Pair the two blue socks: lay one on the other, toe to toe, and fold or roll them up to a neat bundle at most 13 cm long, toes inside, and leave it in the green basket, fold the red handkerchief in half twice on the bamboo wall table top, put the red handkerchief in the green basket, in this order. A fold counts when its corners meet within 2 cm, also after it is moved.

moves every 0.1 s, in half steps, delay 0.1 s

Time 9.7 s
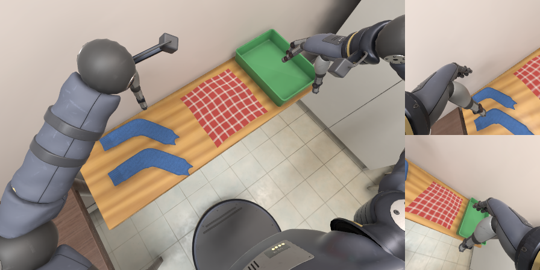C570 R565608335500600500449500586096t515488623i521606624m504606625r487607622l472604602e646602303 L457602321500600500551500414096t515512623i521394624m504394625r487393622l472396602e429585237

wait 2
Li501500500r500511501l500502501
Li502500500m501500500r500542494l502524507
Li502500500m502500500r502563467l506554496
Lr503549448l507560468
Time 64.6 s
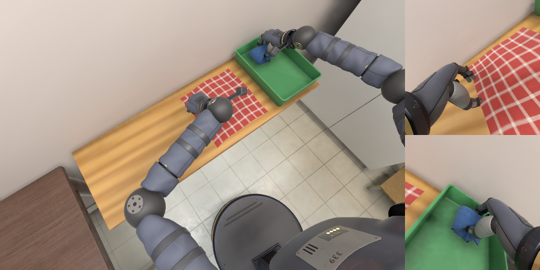C570 R565673410493599512448486584014t520533625i521564627m504560626r490540566l479539559e636615327 L499668337500600500560500420050t515486624i524421626m506421625r490460566l479460559e466623251

hold
R500500500
hold
Rt494499499i502498498m501501499
R500498500t493490499i503508498m502510499 L500498500
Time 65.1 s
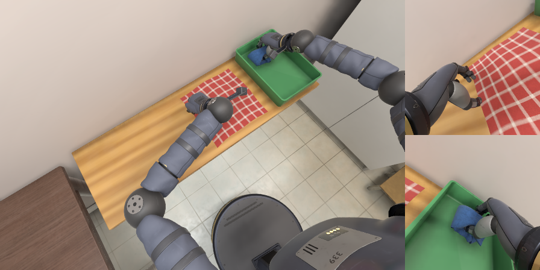C570 R565676410493599512448486584014t520533625i521564627m504560626r490540566l479539559e636616327 L499668337500600500560500420050t515486624i524421626m506421625r490460566l479460559e466623251

R500496500t493479499i502514499m502519500
Rt497479499i501517499m501519500 L500498500
Rt501488500i500511500 L500498500
Rt502497500
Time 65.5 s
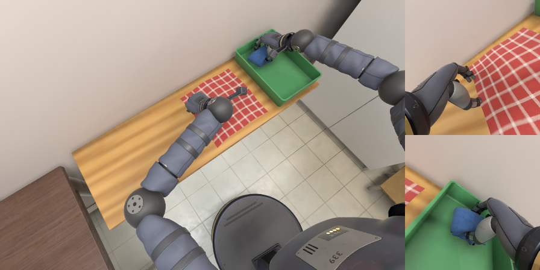C570 R565676410493599512448486584046t513515624i524576626m506577625r490540566l479539559e636616327 L499668337500600500560500420050t515486624i524421626m506421625r490460566l479460559e466623251

hold
hold
R500498500
R501480497
R502454495497500499500e513472501 L497502499500502500500
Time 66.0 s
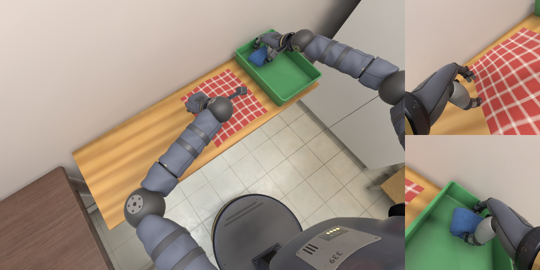C570 R565675410493599512448486584055t515512624i523581626m506581625r490540566l479539559e636616327 L499668337500600500560500420050t515486624i524421626m506421625r490460566l479460559e466623251

R503434492e515460505
R502424488497500497500e516460502
R491428473494500496500
R478438457494498496500 L500500500
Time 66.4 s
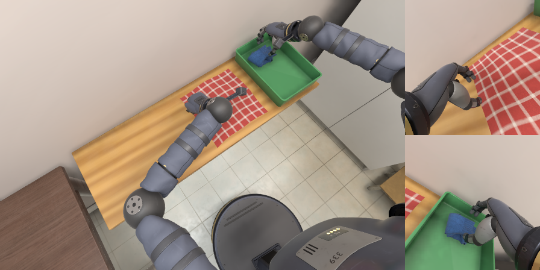C570 R565661408494599510448489585055t515512624i523581626m506582625r490540566l479539559e639609328 L499668337500600500559500419050t515486624i524421626m506421625r490460566l479460559e466623251

R464460437494496496500
R453480422491494495500
R449492417491494495500
R447498418491494495500
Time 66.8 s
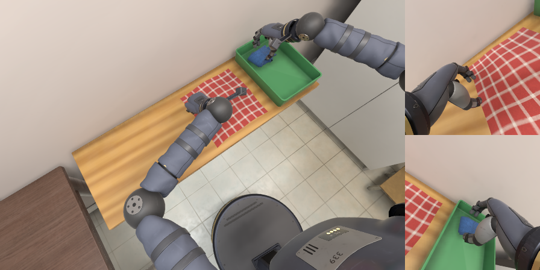C570 R557653393497600505445495583055t515512624i523581626m506582625r490540566l479539559e640604328 L499668337500600500559500419050t515486624i524421626m506421625r490460566l479460559e466623251

R451512423491496495500
R459526430495496498500e488502503
R467544440
R473556450
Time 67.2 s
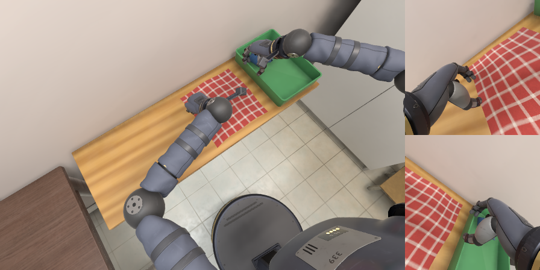C570 R547657377500600501442499582055t515512624i523581626m506582625r490540566l479539559e638605329 L499668337500600500559500419050t515486624i524421626m506421625r490460566l479460559e466623251

R480556461498498501500
R483546470
R491526482
R497508493
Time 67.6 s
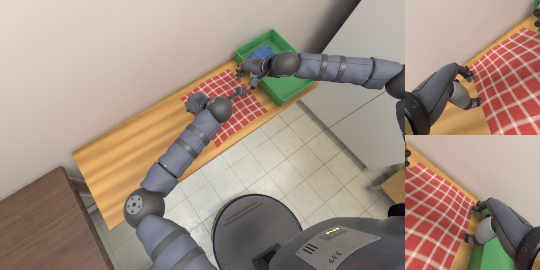C570 R543668369500600500442500581055t515512624i523581626m506582625r490540566l479539559e636610328 L499668337500600500559500419050t515486624i524421626m506421625r490460566l479460559e466623251

R500500500
hold
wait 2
R501518497t500503500i500499499 L501518497500502500500
R500536494t501508500i500496500m500497500r500500499l500500499 L501536497
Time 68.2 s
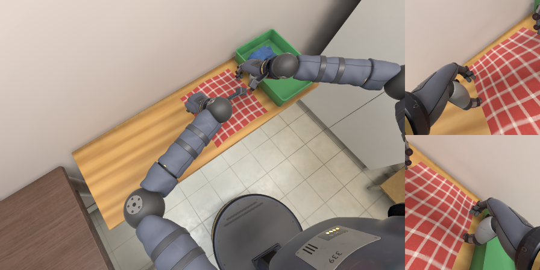C570 R543668368500600500442500581055t515512624i523581626m506582625r490540566l479539559e635611328 L499668337500600500559500419050t515486624i524421626m506421625r490460566l479460559e466623251

R500542494t500504500i500499500m500499500r501500500l500499500 L501542497
R500538496500502500500t500509500i500496500m500495500r500500498l500500499 L502538499
R501532497t500497500i500501500m500499500r500500501l500500501 L502534499
R499526498i500501500 L500528500
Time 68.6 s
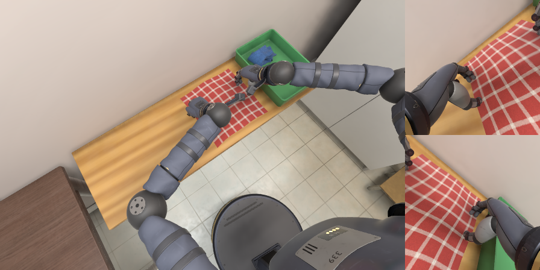C570 R543677367500600500442500582046t515518624i523578625m506579625r490540565l479539559e635615328 L499677336500600500558500419050t515486624i524421626m506421625r490460566l479460559e466627250

R500516500 L500516500
hold
R500508500499500498500t500497501m500501501
Rt500496501m500502501
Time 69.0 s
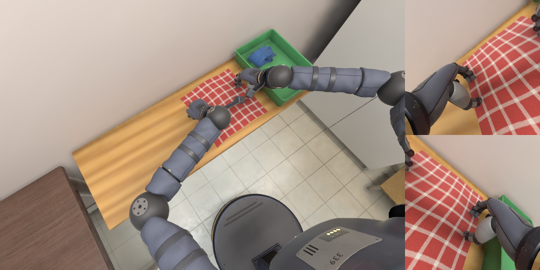C570 R543679367499600500442499582047t515517624i523579625m506578625r490540566l478539560e634616327 L499679337500600501558501419050t515486624i524421626m506421625r490460566l479460559e467629249

Rt500496501i501501500
Rt500502500i501496500m500497500 Lt500496500i500504500m500504500
Rt500511500i500488500m500488500 Lt500488500i500512500m500512500
Ri500488500 Li500513500
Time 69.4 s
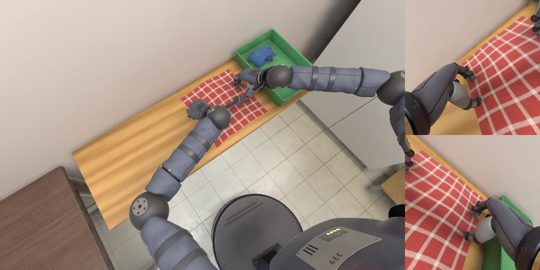C570 R543679367500600500442500582045t515517624i524577625m506577625r490540566l478539560e634616328 L499679337500600501558501419047t515485624i524423626m506423625r490460566l479460559e467629249

Rt500512500i500488500m500488500 Lt500489500i500513500m500512500
Rt501511500i500489500m500489500 Lt500489500i500509500m500511500
Rt501510500i500494500m500495500 Lt500489500i500507500m500505500
Rt501505500i499495500m500496500 Lt500494500i500505500m500505500
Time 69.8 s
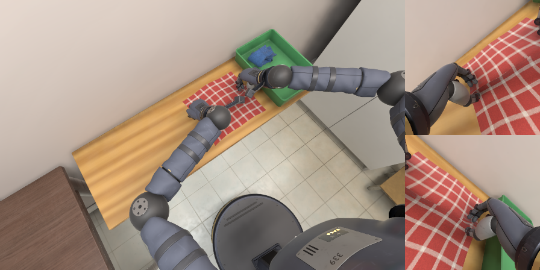C570 R543679367500600500442500582017t515529625i524561626m506561625r490540566l478539560e634616328 L499679336500600501558500419021t514474625i524438626m506439625r490460566l479460559e467629249

Lt501492499
Rt501513496i499492498m500493498r500500498l501500499 Lt501490498i499505499m500504499
Rt502524491i498487495m499488495r500500497l501500497 Lt502479493i498510496m500508496r500499498l500500498
Rt502519492i498490496r500500497 Lt503475490i497513495m499511495r500500497
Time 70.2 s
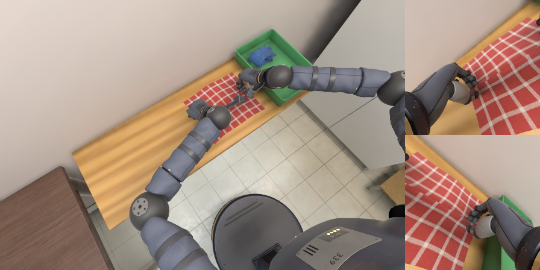C570 R543679367500600500442500582001t515539623i523554625m506555624r490540565l479539559e634616327 L499679337500600500558500419007t515466624i524443625m506443625r490460566l479460559e467629249

Rt501508497i499496499m500496498r500500497l501500497 Lt502486495i499507498m499506498r500500497l501500497
Rt500504499i500498500m500499500r500500497 Lt501491497i499505499m500504499r500500497
Rt500502500i500499500r500500497l500500498 Lt501493498i499504499m500502499r500500497l501499498
Rt500501500m500500501r500500497l500500498 L499508498t501495498i499503499m500502499r500500497l500500498
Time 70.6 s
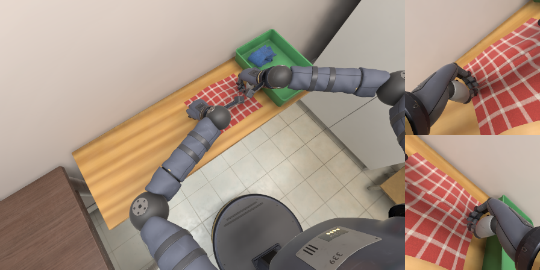C570 R542679367500600500442500582000t516540623i523553624m506553624r490540561l479539556e634616327 L499679337500600501558501419000t515461623i523447625m506446624r490460562l479460556e467629249

Rr500501498l500501498 Lt501496499m500502500r500500497l500500498
Rt501509497i499495499m500496498 Lt502488496i499506498m500505498r500499498l500500498
Rt502518493i498491497m500492496r500502499l500501499 Lt503478491i498511496m499510495
Rt503523489i498488495m499489494r500501499l500501499 Lt503476489i498512495m499511494r500499498l500499498
R503508501t503523489r499501498l500501499
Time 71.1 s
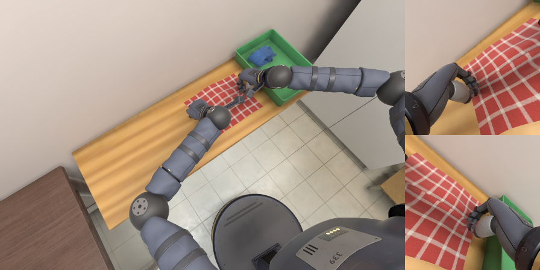C570 R542679367499600500442500582000t515540623i523553625m506552624r490541559l479540553e634616327 L499679337500600501558501419000t515461623i523447625m506446624r490459559l479460553e467629249

Rl500501498 Lt503476489i497512495r499499498
Rr500501498 Ll500499499
Rt502523490 Li497513495r500499499
Ri496488495r500501499 Lt503476489r500499499
Rm501490495
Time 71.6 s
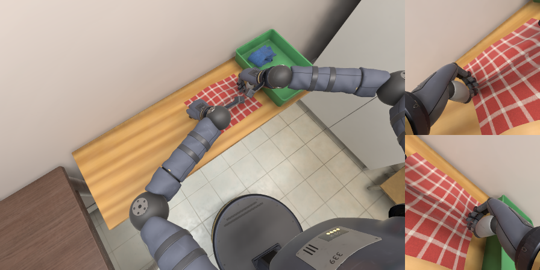C570 R543679367499600500442499582000t516541623i524552625m504551623r490542556l478542551e634616327 L499679337500600501558501419000t515461623i523447625m506447624r490458556l478458551e467629249

Rt503523489 Lt503475489m500511495
Ri498487494 Lr500499500
Rt502524489i498486494
Rm497489494 Lt503474488i496514494m498511494
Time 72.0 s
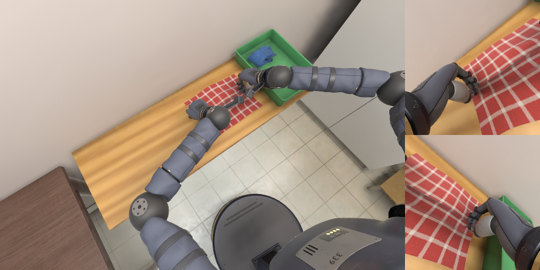C570 R542679367499600500442499582000t517541623i523553625m508551624r490543556l478542551e634616327 L499679337500600501558501419000t516461623i525447625m507447624r490457556l478458551e467629249

hold
hold
Li495512495
hold
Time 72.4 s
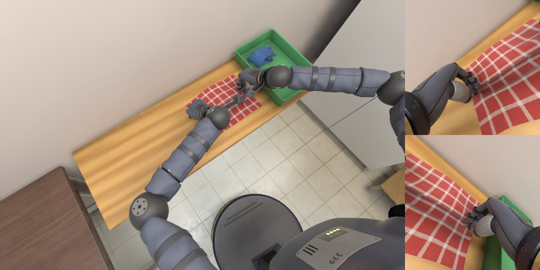C570 R543679367499600500442499582000t517541623i526552625m504549624r490543556l478542551e634616327 L499679337500600501558501419000t515461623i526449625m506447624r490457556l478458551e467629249

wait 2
Li496513494
hold
R501506502e498494501 L499506498
R498488505e497484503 L497488503
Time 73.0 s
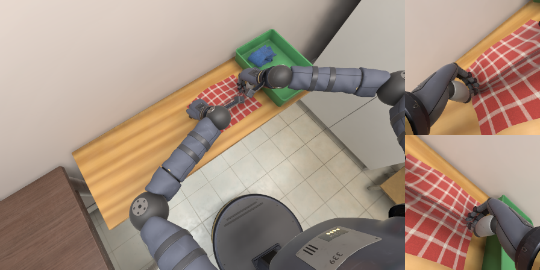C570 R543679367499600500442499582000t517542623i526552625m504549623r490543556l478542551e634616327 L499679337500600501558501419000t515461623i525449625m506447624r490457556l478458551e467629249

R495464509 L495464509
R489446515502500499500 L490446517e496466512
R485440521503500501500 L485440521503502503500
R478434531503500503500 L478434531504502505500
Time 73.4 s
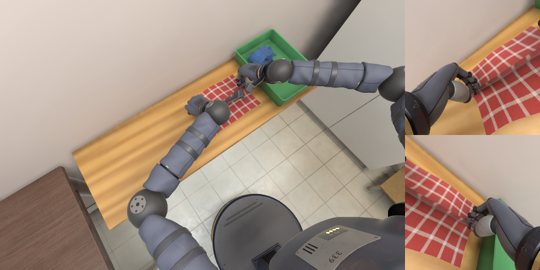C570 R541673369500600500442500582000t517542623i526552625m504549623r490543556l478542551e633612328 L498673339500600500558500419000t515460623i525449625m506447624r490457556l478458551e467625251

R473428539506500504500 L471428540506500504500
R471424544509500505500 L469424545506500504500
R470424542509500505500 L470426542506500504500
R481438527509500507500 L479438528511500506500e499468509
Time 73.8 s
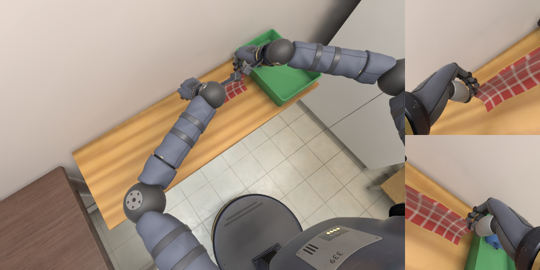C570 R535657377497600504442495582000t517542623i526552625m504549623r490543556l478542551e628607330 L492657347497600504557505418000t515460623i525449625m506447624r490457556l478458551e467617254

R493456509515502509500 L493456509515500511500e490478497
R516494481518502512500e543504495 L513494480519500514500
R535532453520500513500 L532530452520500513500
R545552441519500514500 L542550440520500513500
